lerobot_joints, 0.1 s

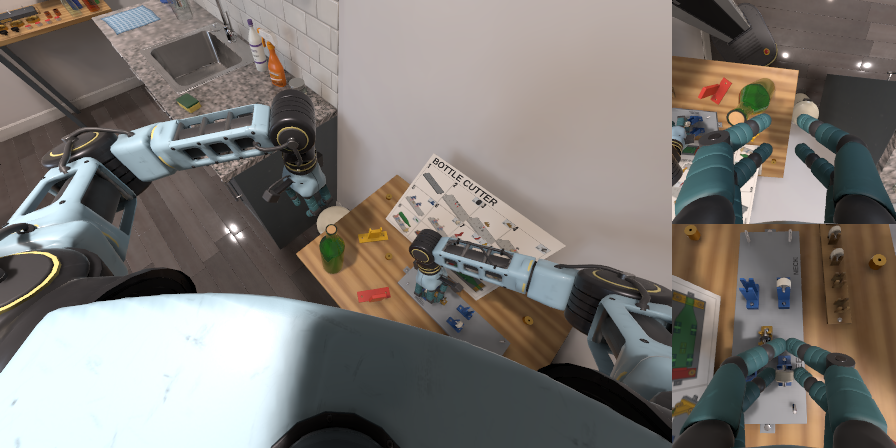R joints 48 38 -100 89 57 -88 -79, 296 -257 83, -30 -42 -86, -81 59 -1, 0, tips 19 -5 131, 19 9 130, -19 18 131, -19 -17 131. L joints 64 47 -70 124 -105 100 133, 377 138 354, 1 0 -100, 51 86 1, 26, tips 18 21 131, 19 -21 131, -19 -21 131, -19 20 131. Torso joints 945. Base. Camera 115 13 804, 44 10 -90, 22 -98 0
{"right_j1.pos": 47.6, "right_j2.pos": 37.6, "right_j3.pos": -99.8, "right_j4.pos": 89.0, "right_j5.pos": 57.3, "right_j6.pos": -87.7, "right_j7.pos": -79.3, "right_grip.pos": 0, "right_thumb_x.pos": 18.6, "right_thumb_y.pos": -4.6, "right_thumb_z.pos": 130.6, "right_index_x.pos": 18.6, "right_index_y.pos": 8.5, "right_index_z.pos": 130.3, "right_middle_x.pos": -18.6, "right_middle_y.pos": 17.8, "right_middle_z.pos": 130.9, "right_ring_x.pos": -18.6, "right_ring_y.pos": -16.9, "right_ring_z.pos": 131.1, "left_j1.pos": 63.9, "left_j2.pos": 46.8, "left_j3.pos": -70.5, "left_j4.pos": 124.5, "left_j5.pos": -105.3, "left_j6.pos": 99.8, "left_j7.pos": 132.9, "left_grip.pos": 23, "left_thumb_x.pos": 18.3, "left_thumb_y.pos": 20.8, "left_thumb_z.pos": 131.4, "left_index_x.pos": 18.6, "left_index_y.pos": -21.0, "left_index_z.pos": 131.3, "left_middle_x.pos": -18.6, "left_middle_y.pos": -20.7, "left_middle_z.pos": 131.0, "left_ring_x.pos": -18.6, "left_ring_y.pos": 20.4, "left_ring_z.pos": 131.0, "t1.pos": 945.1, "forward.pos": 0.0, "left.pos": 0.0, "turn_left.pos": 0.0}

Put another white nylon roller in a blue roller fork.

{"right_j1.pos": 47.2, "right_j2.pos": 37.0, "right_j3.pos": -99.9, "right_j4.pos": 87.7, "right_j5.pos": 57.1, "right_j6.pos": -87.0, "right_j7.pos": -79.7, "right_grip.pos": 0, "right_thumb_x.pos": 18.5, "right_thumb_y.pos": -2.5, "right_thumb_z.pos": 129.7, "right_index_x.pos": 18.6, "right_index_y.pos": 5.2, "right_index_z.pos": 128.9, "right_middle_x.pos": -18.6, "right_middle_y.pos": 13.7, "right_middle_z.pos": 129.9, "right_ring_x.pos": -18.6, "right_ring_y.pos": -12.8, "right_ring_z.pos": 130.1, "left_j1.pos": 63.9, "left_j2.pos": 46.8, "left_j3.pos": -70.5, "left_j4.pos": 124.5, "left_j5.pos": -105.3, "left_j6.pos": 99.8, "left_j7.pos": 132.9, "left_grip.pos": 23, "left_thumb_x.pos": 18.4, "left_thumb_y.pos": 20.7, "left_thumb_z.pos": 131.6, "left_index_x.pos": 18.6, "left_index_y.pos": -21.3, "left_index_z.pos": 131.3, "left_middle_x.pos": -18.6, "left_middle_y.pos": -21.6, "left_middle_z.pos": 131.3, "left_ring_x.pos": -18.6, "left_ring_y.pos": 20.8, "left_ring_z.pos": 131.1, "t1.pos": 945.1, "forward.pos": -0.1, "left.pos": 0.1, "turn_left.pos": 0.0}
